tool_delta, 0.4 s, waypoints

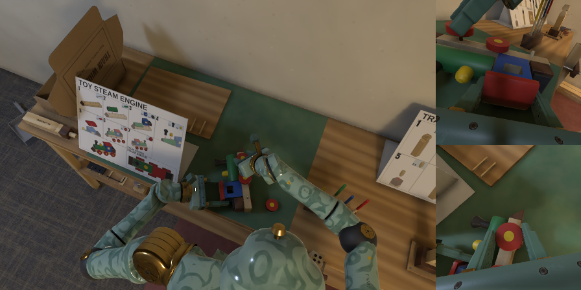R 75 1035 487, -34 77 54, 84 0 54, 43. L 9 1094 380, 95 28 9, 10 0 -100, 67. Base. Camera 1131, -1 89 46, 100 1 0

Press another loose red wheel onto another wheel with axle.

R494499506500500500490 L501500500500500500490 B500500500
